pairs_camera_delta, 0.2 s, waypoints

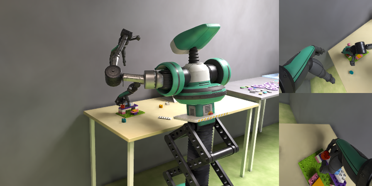R -127 106 2079, -2 97 25, -95 -10 30, 24, tips 16 20 106, 16 74 108, 6 44 74, -10 40 66, -22 39 59. L -131 -201 1848, -2 97 24, 57 21 -79, 96, tips 15 12 123, 21 -106 124, 4 -106 125, -13 -107 122, -28 -104 102. Base. Camera 1428, 2 -97 -25

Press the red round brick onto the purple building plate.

R: position x=+0 y=-2 z=+0 grip=-1 thumb thumb_x=+0 thumb_y=+0 thumb_z=+0 index index_x=+0 index_y=+1 index_z=+0 middle middle_x=+0 middle_y=-1 middle_z=+0 ring ring_x=+0 ring_y=+0 ring_z=+1 little little_x=+0 little_y=+0 little_z=-1 | L: position x=+0 y=+0 z=+0 | base forward=+0 left=+0 turn_left=+0.0
